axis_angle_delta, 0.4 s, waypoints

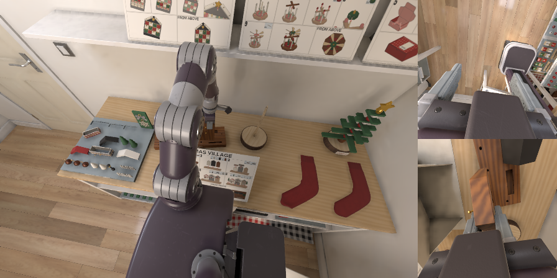R 39 -579 250, 0 -1 -100, 18 -98 1, 28. L 300 454 340, 0 0 -100, 0 -100 0, 94. Base. Head -80 59. Camera -47 -66 962, 9 -51 -86, -98 -17 0

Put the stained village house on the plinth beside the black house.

right position: -0.8 -7.9 -4.1; rotation: -0.88 0.18 -0.43 0.6; gripper: 2.2
left position: 0.0 -0.1 0.1; rotation: 0.86 -0.51 0.04 0.1
base: -0.1 0.0 0.0
